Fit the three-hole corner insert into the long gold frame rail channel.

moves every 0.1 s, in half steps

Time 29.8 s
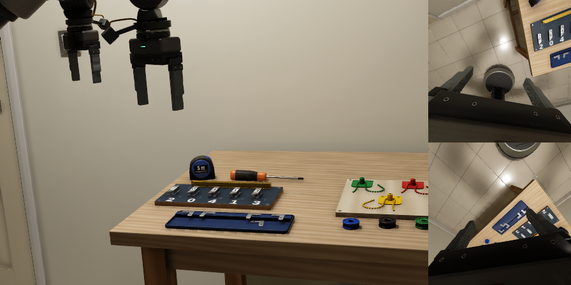C512 R469543535500600500438500578110e440473481 L412540644500600500562500422110e351475621

hold
hold
R503496497
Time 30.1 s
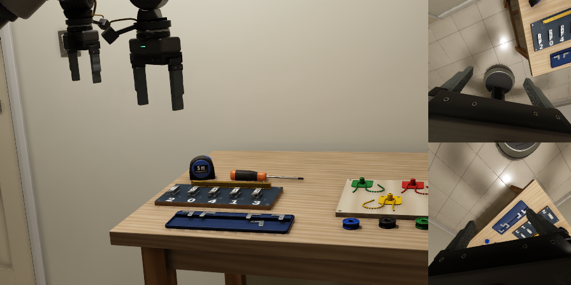C512 R469543535500600500438500578110e440473481 L412540644500600500562500422110e351475621

R508492490504498500500
R514488482508496497500
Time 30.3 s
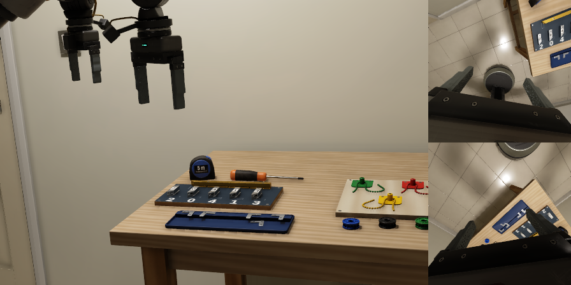C512 R470542534500600502437498578110e440473480 L412540644500600500562500422110e351475621

R519484473510492496500
R525480465512492496500e492494451
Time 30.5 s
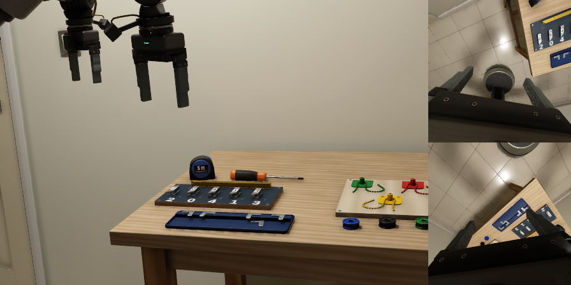C512 R472541532502600505435497576110e440473476 L412540644500600500562500422110e351475621

R530476458515490495500e488494439
R534474453518488492500e486498428
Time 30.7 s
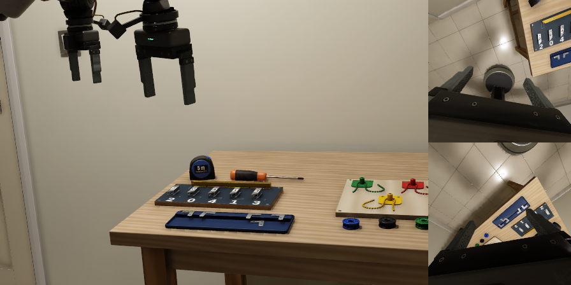C512 R475539528502600509434495574110e439472470 L412540644500600500562500422110e351475621

R534472447521484491500e486506417
R537474440523482490500e485512410
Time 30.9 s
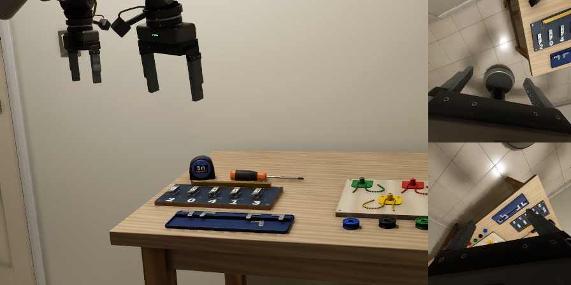C512 R479536522505598518428491569110e438473462 L412540644500600500562500422110e351476621

R538474433525480486500e481518402
R538480433528480485500e479528397
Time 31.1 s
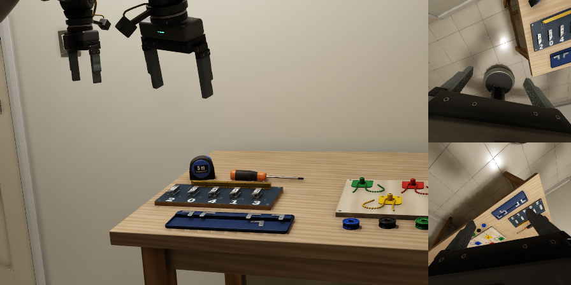C512 R482534517507597525424489565110e436474453 L412540644500600500562500422110e351475621

R536482433531476482500e478540394
R533490434532474480500e477552391
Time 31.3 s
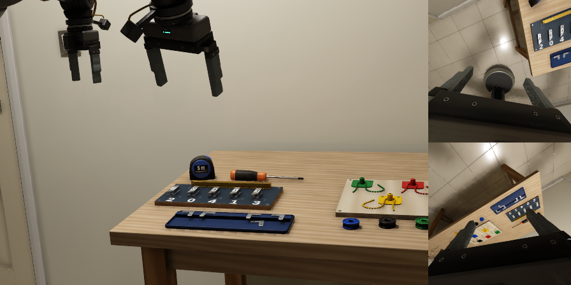C512 R485532510510593536419487557110e433478442 L412540644500600500562500422110e351475621

R530496437535472477500e478566394
R526504446536468474500e479580397
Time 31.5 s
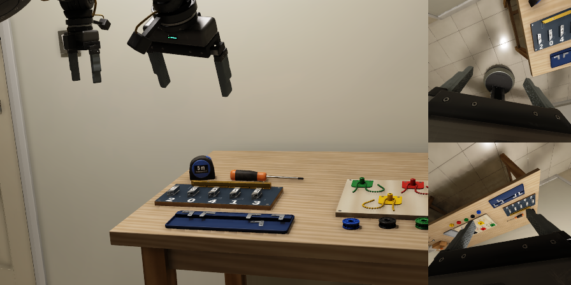C512 R488532504513587547413487548110e431484432 L412540644500600500562500422110e351475621

R525510458538466470500e482594406
R524516473540466464500e486608417
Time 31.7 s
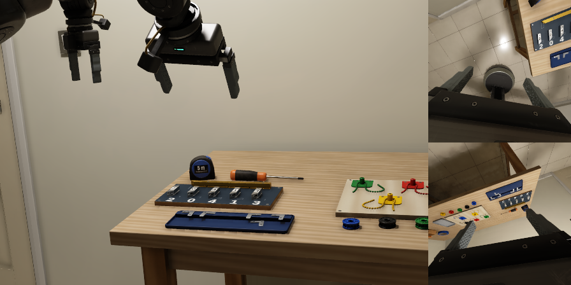C512 R491532499515579560407491535110e429493422 L412540644500600500562500422110e351475621

R527522487544466461500e494624431
R532526502544466455500e501634449
